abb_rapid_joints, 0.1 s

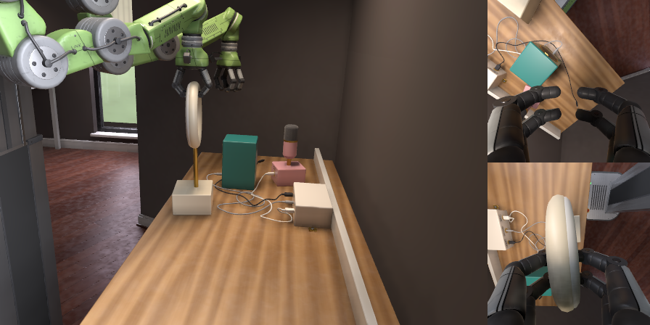R joints -60 20 72 21 118 150 -5, 345 253 1110, 0 0 -100, -100 -6 0, 0, tips 19 -8 129, 18 2 127, -18 4 128, -18 -6 128. L joints 50 15 75 23 120 147 23, 411 588 1091, 0 0 -100, -67 74 0, 21, tips 18 18 130, 18 -19 130, -18 -18 130, -18 18 130. Torso joints 802. Base. Camera 593 -905 1292, -7 95 -30, 100 9 4
T_ROB_R: MoveAbsJ [-59.6,20.1,72.5,21.1,118.4,149.7,-5.4], vmax, fine, tool0;
T_ROB_R: g_MoveTo 0.0;
T_ROB_R: Set_thumb [18.6,-7.8,128.9];
T_ROB_R: Set_index [18.4,2.4,127.4];
T_ROB_R: Set_middle [-18.4,3.6,127.6];
T_ROB_R: Set_ring [-18.4,-6.4,128.3];
T_ROB_L: MoveAbsJ [49.7,14.8,74.9,22.9,120.4,147.2,23.2], vmax, fine, tool0;
T_ROB_L: g_MoveTo 21.3;
T_ROB_L: Set_thumb [18.2,18.5,130.4];
T_ROB_L: Set_index [18.4,-18.8,130.4];
T_ROB_L: Set_middle [-18.4,-18.4,130.2];
T_ROB_L: Set_ring [-18.4,18.3,130.3];
Set_torso [802.1];
Set_base [0.0,0.0,0.0];

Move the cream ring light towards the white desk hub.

T_ROB_R: MoveAbsJ [-59.6,19.9,72.9,20.9,118.2,149.9,-5.5], vmax, fine, tool0;
T_ROB_R: Set_thumb [18.6,-3.8,130.9];
T_ROB_R: Set_index [18.4,7.4,131.2];
T_ROB_R: Set_middle [-18.4,4.5,131.1];
T_ROB_R: Set_ring [-18.4,-4.7,130.9];
T_ROB_L: MoveAbsJ [49.7,14.8,74.9,23.0,120.4,147.2,23.1], vmax, fine, tool0;
T_ROB_L: Set_thumb [18.2,19.3,129.9];
T_ROB_L: Set_index [18.4,-19.5,130.6];
T_ROB_L: Set_middle [-18.4,-18.3,130.2];
T_ROB_L: Set_ring [-18.4,18.3,130.1];
Set_base [0.0,-0.1,0.0];
